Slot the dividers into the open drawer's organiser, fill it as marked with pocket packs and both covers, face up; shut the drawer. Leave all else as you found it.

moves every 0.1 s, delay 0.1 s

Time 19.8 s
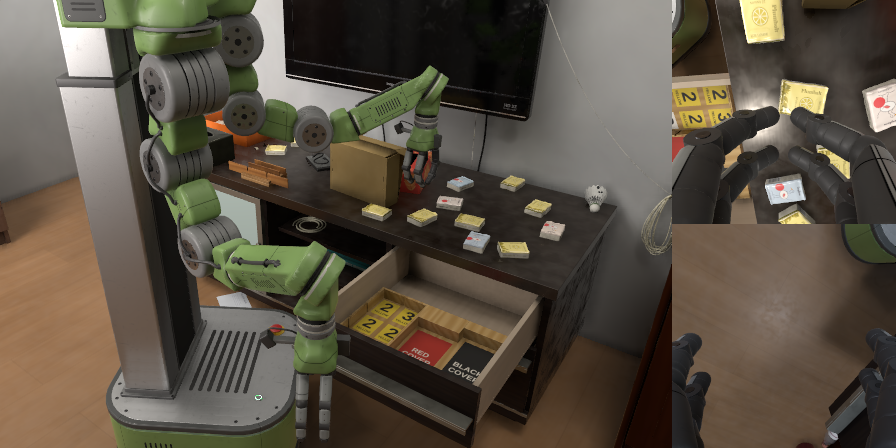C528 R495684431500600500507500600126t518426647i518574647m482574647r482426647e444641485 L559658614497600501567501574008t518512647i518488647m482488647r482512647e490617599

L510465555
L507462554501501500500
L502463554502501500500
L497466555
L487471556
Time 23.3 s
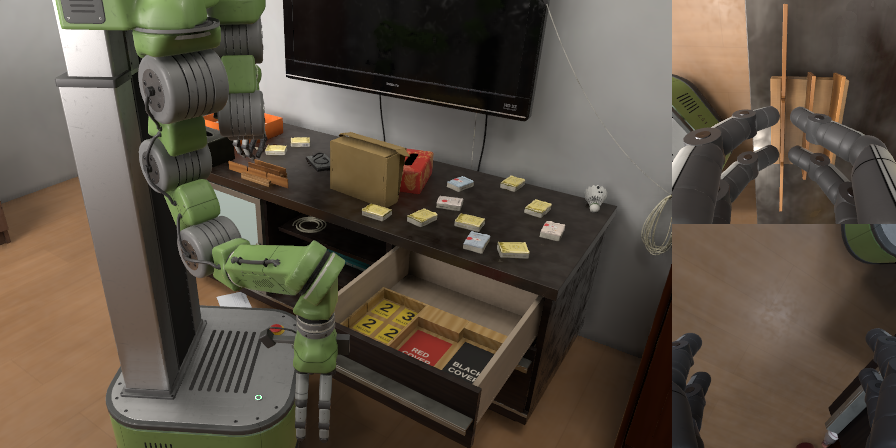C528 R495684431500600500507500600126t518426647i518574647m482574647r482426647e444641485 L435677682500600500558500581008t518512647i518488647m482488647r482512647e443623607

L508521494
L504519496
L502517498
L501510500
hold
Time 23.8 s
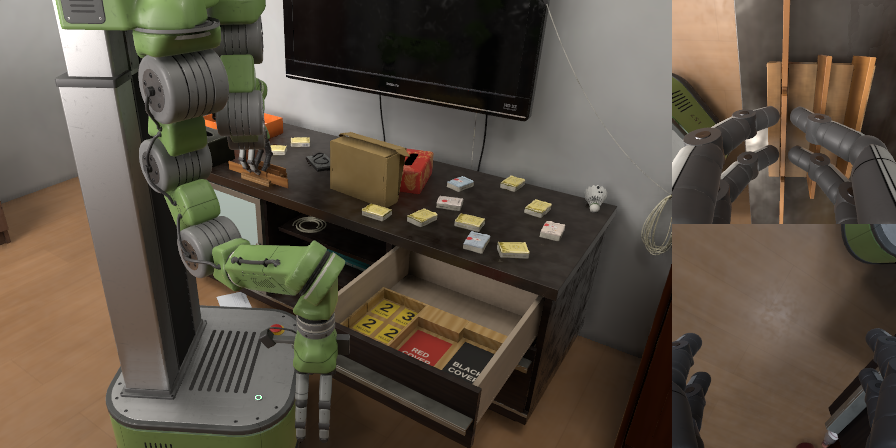C528 R495684431500600500507500600126t518426647i518574647m482574647r482426647e444641485 L437685681500600500558500581008t518512647i518488647m482488647r482512647e444627604

hold
Lt500497500i500503500m500503500r500497500
Lt500494500i500505500m500505500r500495500
Li500506500m500506500r500495500
Lt500495500i500506500m500506500r500495500
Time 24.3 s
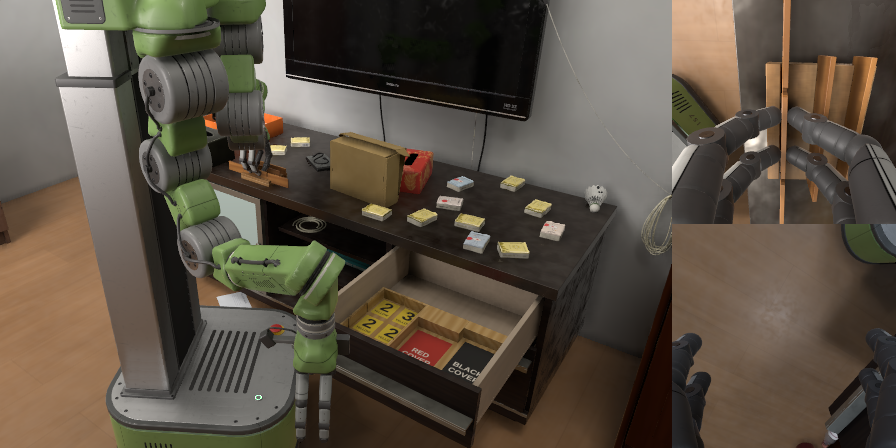C528 R495684431500600500507500600126t518426647i518574647m482574647r482426647e444641485 L437685681500600500558500581002t518508647i518491647m482491647r482509647e444627604

Lt500494497i500509496m500509496r500492496
Lt500485492i500521488m500521488r500479489
Lt500477485i500532478m500532478r500468479
Lt500476485i500533477m500533477r500467478
hold
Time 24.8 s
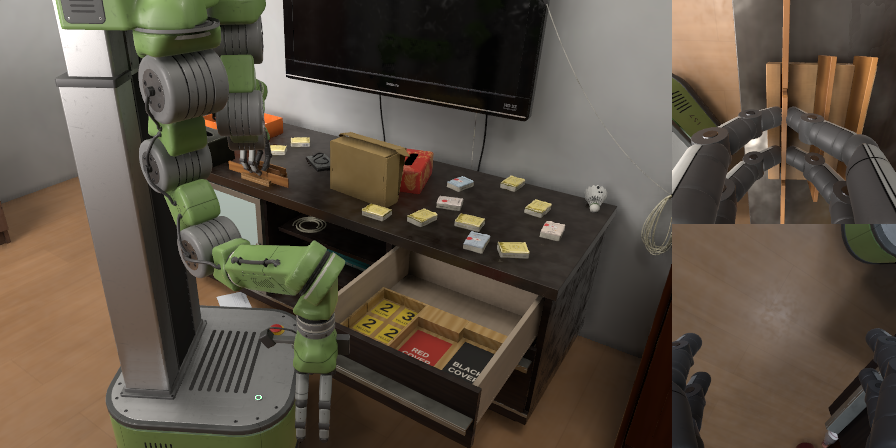C528 R495684431500600500507500600126t518426647i518574647m482574647r482426647e444641485 L437685681500600500559500581000t518507646i518493646m482493646r482507646e444627604

Lm500532478
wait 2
L501485500
L504470502500502500500
L517459508500511500500
L532455515499521500500
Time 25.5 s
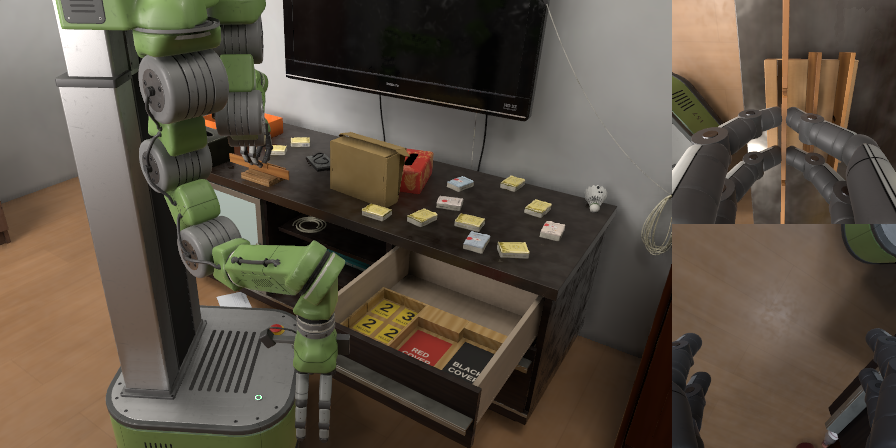C528 R495684431500600500507500600126t518426647i518574647m482574647r482426647e444641485 L440674683500600501564500577000t518506646i518493646m482494646r482507646e445622606

L547456522500530500500
L556459525500536500500
L560461526500539500500
L561462524500539499500
L562464516500539499500e524478527
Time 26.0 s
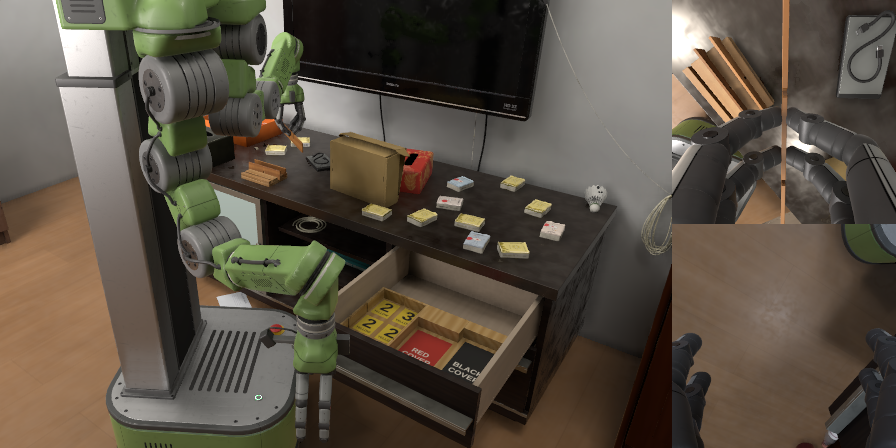C528 R495684431500600500507500600126t518426647i518574647m482574647r482426647e444641485 L470652695499600500598501522000t518506646i518493646m482494646r482507646e453607622

L564467507501536499500e526481520
L567472496501522499500e528484512
L569476486e529485505
L568482476501499499500e528490497
L567485469
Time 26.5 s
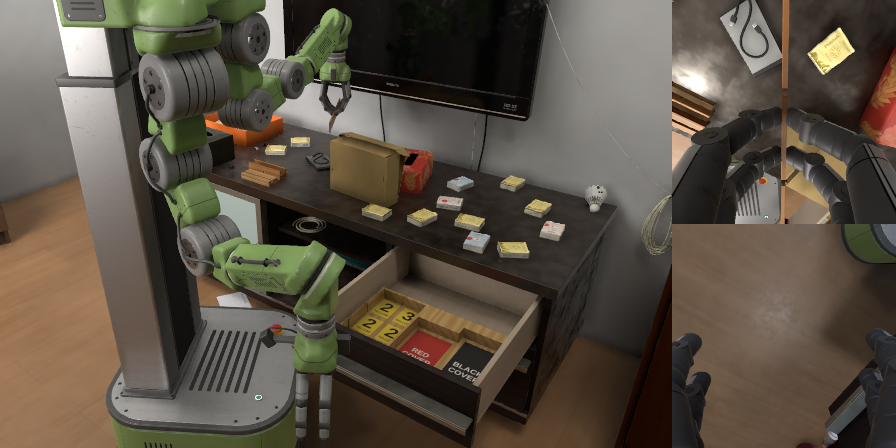C528 R495684431500600500507500600126t518426647i518574647m482574647r482426647e444641485 L507638691499600501599501488000t518506646i518493646m482494646r482507646e469598627

L566487464500498499500
L565488462500498499500e530491491
L564489461500498499500e531490490
L562490458500498499500e531492489
L555493450e528497484
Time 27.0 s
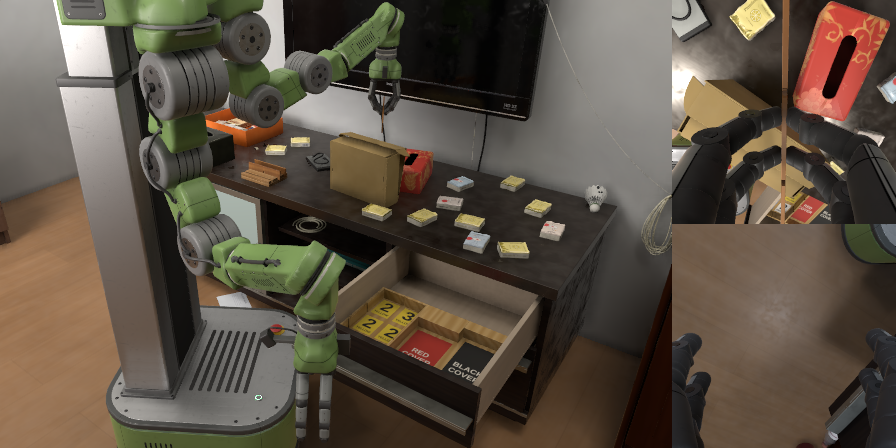C528 R495684431500600500507500600126t518426647i518574647m482574647r482426647e444641485 L542632670499600502600501492000t518506646i518493646m482494646r482507646e486593622

L547496442500501499500e522501478
L536501435499505499500e513503472
L526505430499508499500e505505469
Re500501500 L515508427498509499500e497505467
L508510425498509500500e493508467
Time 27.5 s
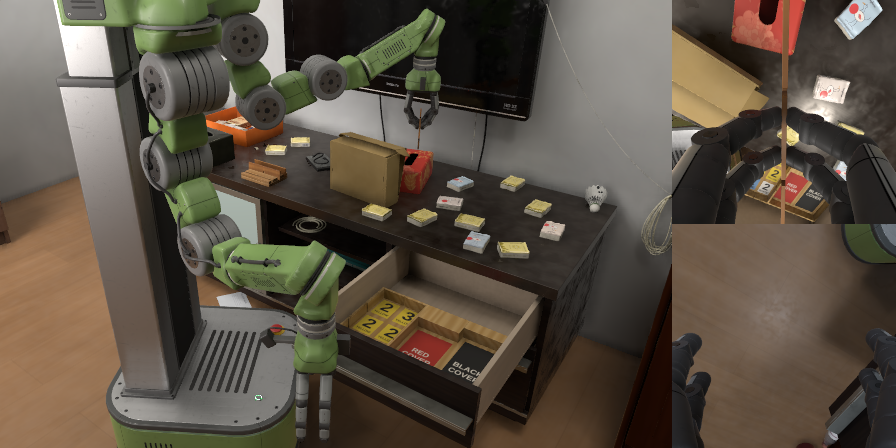C528 R495684431500600500507500600126t518426647i518574647m482574647r482426647e443641485 L560634634500600501598500482000t518506646i518493646m482494646r482507646e492594606

L505512425498509500500e494510469
L505512425498509500500
L505512426498509500500
L505511426498509500500
L505513425498510501500
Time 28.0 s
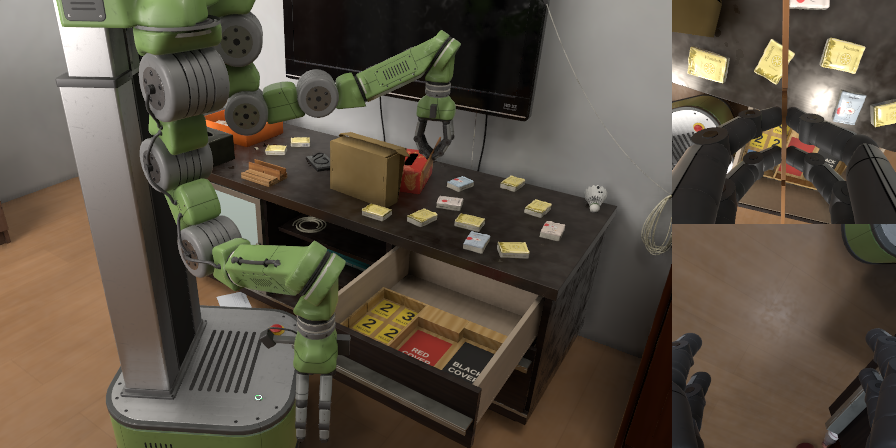C528 R495684431500600500507500600126t518426647i518574647m482574647r482426647e444641485 L563640593500600499594500465000t518506646i518493646m482494646r482507646e490600590

L504515425498510501500e505507474
L498523429497510500500e501510475
Re501500499 L491533435497510500500e495520478
L482546448499508500500
L474556461500505499500
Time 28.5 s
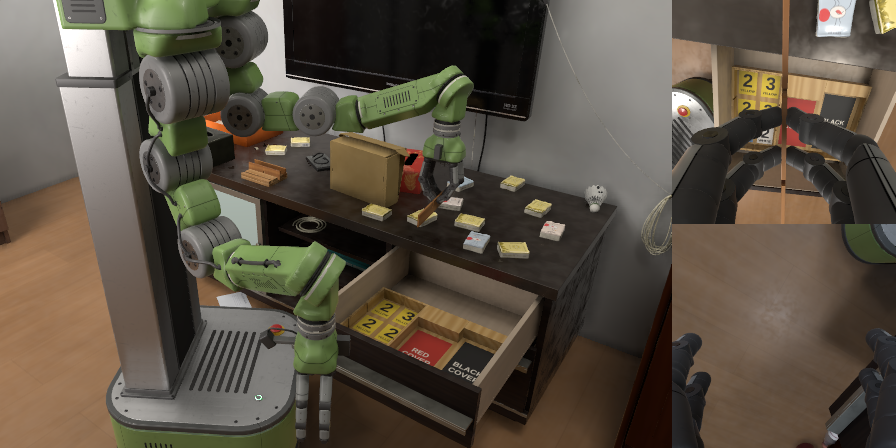C528 R495684431500600500507500600126t518426647i518574647m482574647r482426647e444641485 L560656556498600498586501449000t518506646i518493646m482494646r482507646e488609577

L468562476500503499500
L464565486500503499500
L462566491500503499500
L462567492500503499500
L465563493500503499500
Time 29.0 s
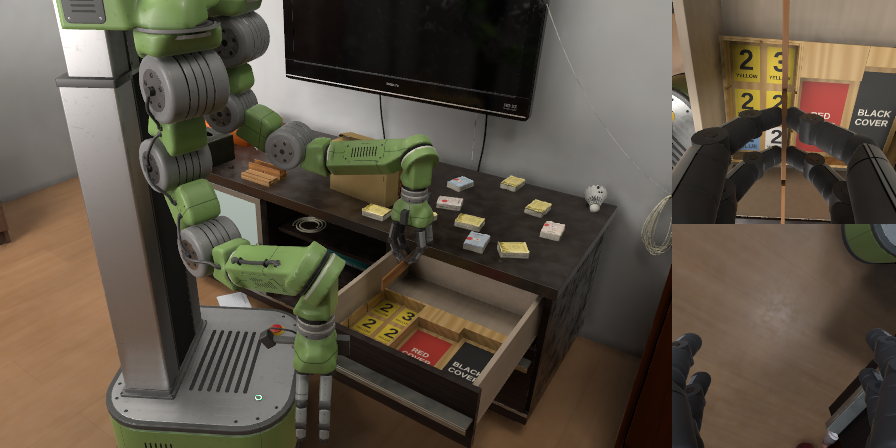C528 R495684431500600500507500600126t518426647i518574647m482574647r482426647e444641485 L541691547499600499583501444000t518506646i518493646m482494646r482507646e471629578

L468556493500503499500
L475545495500502499500
L482534497500501499500
L490524498
L494517499
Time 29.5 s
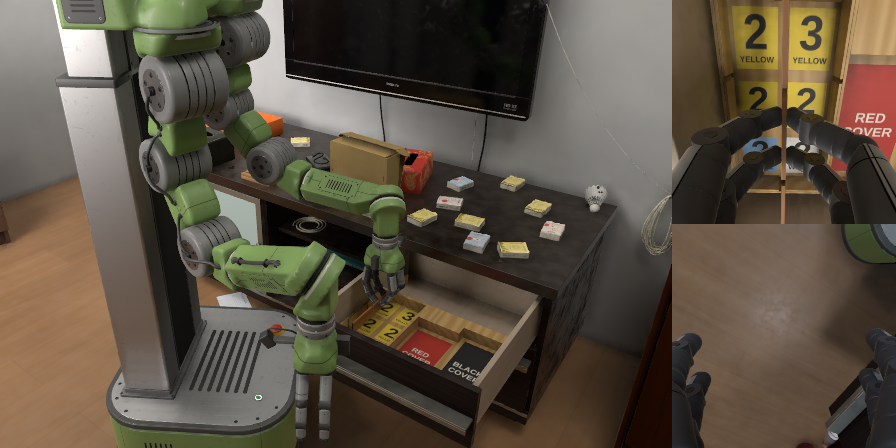C528 R495684431500600500507500600126t518426647i518574647m482574647r482426647e444641485 L529714545500600500581500441000t518506646i518493646m482494646r482507646e462637580

L497513500
L498511500
L500508500
L500506501
hold
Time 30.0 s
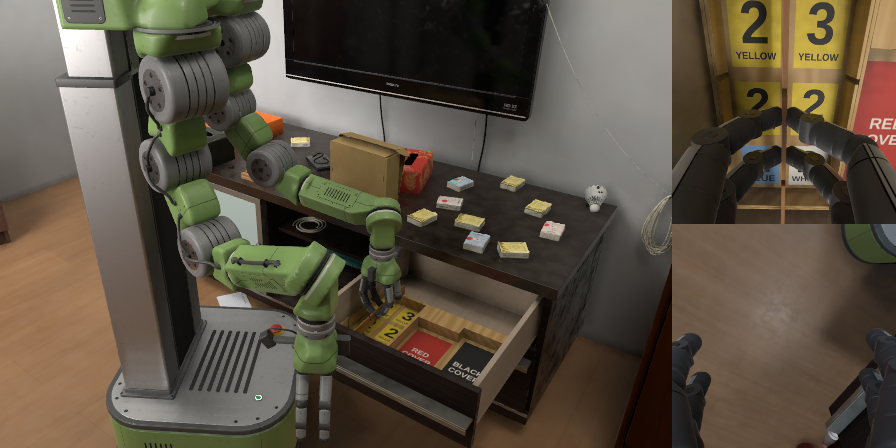C528 R495684431500600500507500600126t518426647i518574647m482574647r482426647e444641485 L529720545500600500581500441000t518506646i518493646m482494646r482507646e462638579

hold
hold
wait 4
L500500500500501500500
L501501500
hold
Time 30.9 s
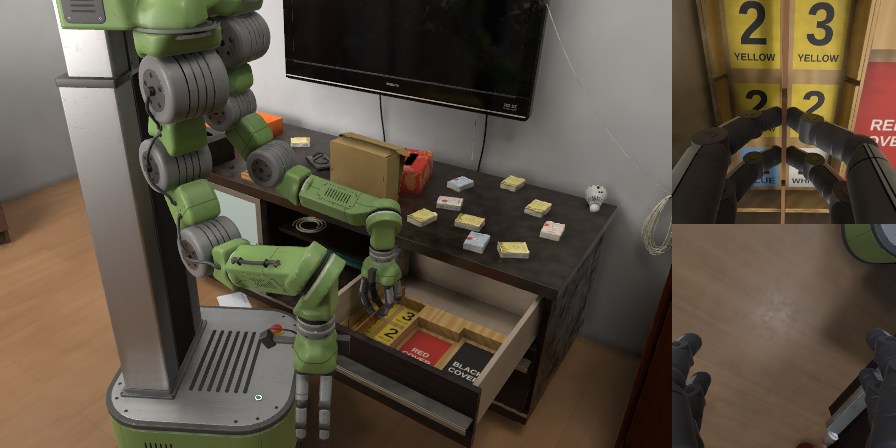C528 R495684431500600500507500600126t518426647i518574647m482574647r482426647e444641485 L529720545500600500580500441000t518506646i518493646m482494646r482507646e463639579

hold
L500499500
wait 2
L500500500
L501501500
L500502499
L500502499
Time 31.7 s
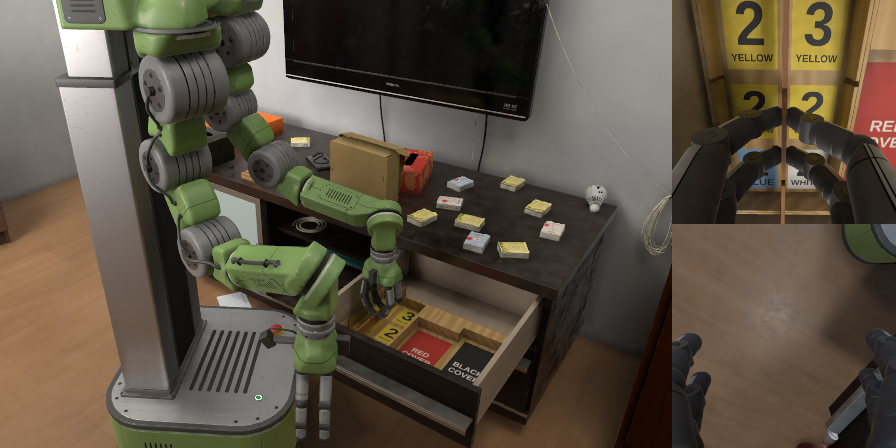C528 R495684431500600500507500600126t518426647i518574647m482574647r482426647e444641485 L529721544500600500580500441000t518506646i518493646m482494646r482507646e463639579

L500501500
L501501502
L500502501
L499502500
L499502500
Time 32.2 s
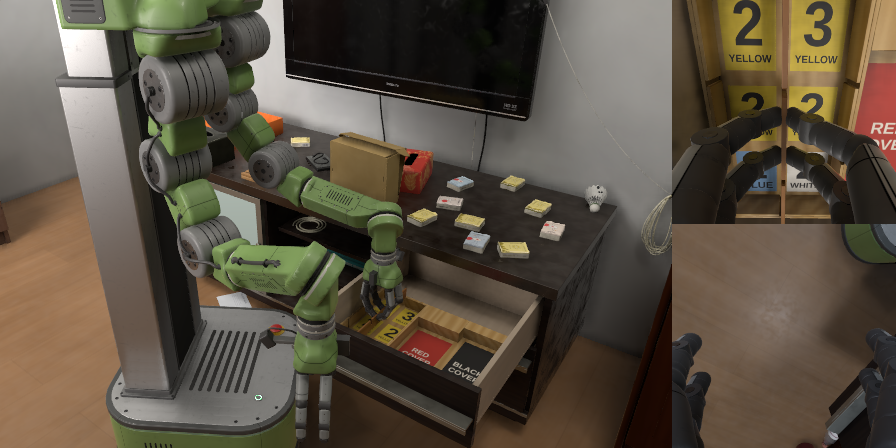C528 R495684431500600500507500600126t518426647i518574647m482574647r482426647e444641485 L530722544500600500580500441000t518506646i518493646m482494646r482507646e464639579

L500503500
hold
hold
hold
L499503500
L499506500
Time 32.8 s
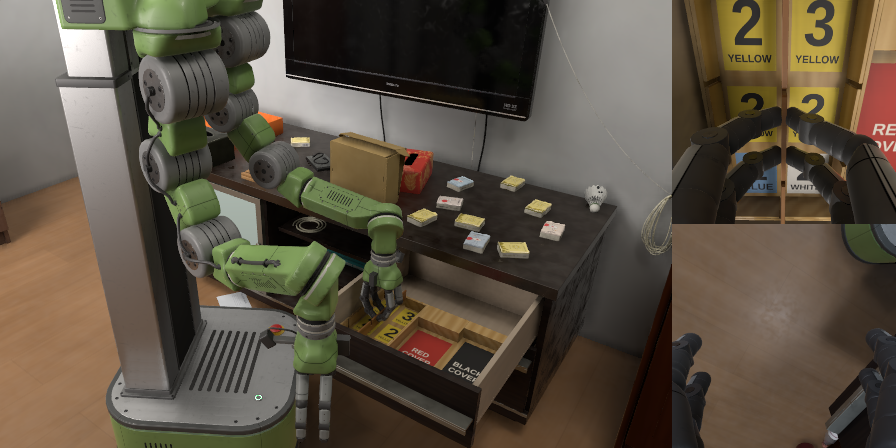C528 R495684431500600500507500600126t518426647i518574647m482574647r482426647e444641485 L530723544500600500580500441000t518506646i518493646m482494646r482507646e464639579

L499507500
L500506500
L500506500
L500507500
L499507500
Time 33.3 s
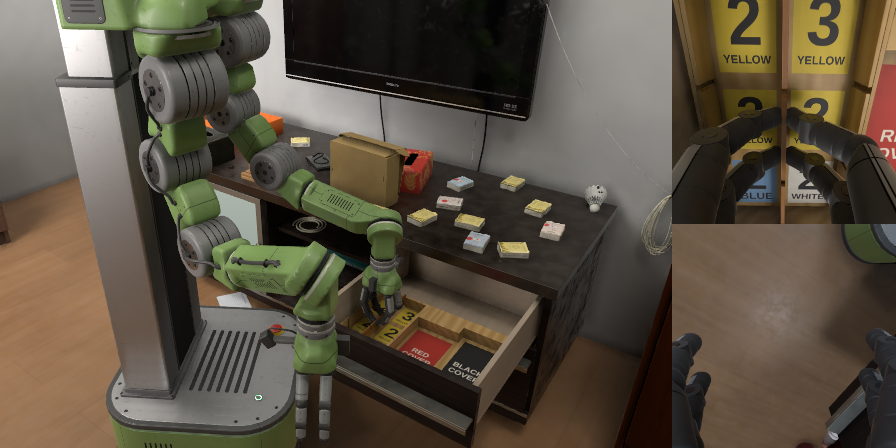C528 R495684431500600500507500600126t518426647i518574647m482574647r482426647e444641485 L529727544500600500580500441000t518506646i518493646m482493646r482507646e465640578

L499506500
L499504500
hold
L500500501
hold
Lt500483491i500526485m500525486r500475486
Lt500494497i500510496m500509496r500491496
